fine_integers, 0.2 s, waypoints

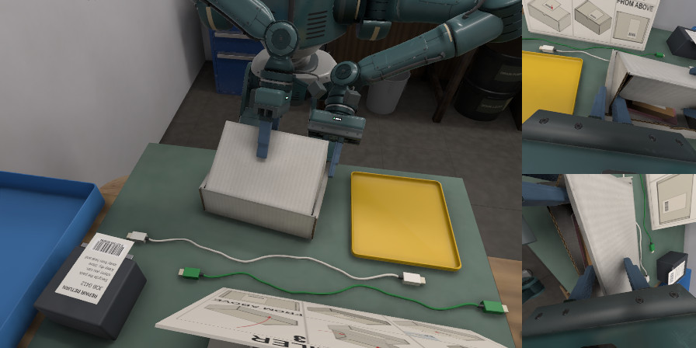R 504 -6 119, 49 -7 -87, 86 -13 49, 52. L 508 120 78, 83 -12 -54, -15 -99 -1, 12. Base. Camera 994 70 585, -66 -12 -74, -17 99 -1
50353,-639,11893,20576,17725,4684,5242,50840,11999,7782,26944,-2046,14750,1219,0,0,0

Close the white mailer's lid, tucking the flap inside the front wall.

50505,-742,11982,20651,17667,4621,4419,50775,12060,7796,26988,-2110,14695,861,-9,-35,-1
